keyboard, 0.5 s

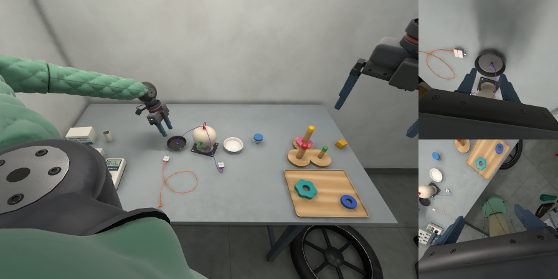R 308 240 290, 0 100 0, 76 0 -65, 110. L -207 681 706, 31 94 -17, 28 8 96, 50. Camera 777, 0 73 69, 100 0 0

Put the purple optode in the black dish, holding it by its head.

L> a7 r44 w4
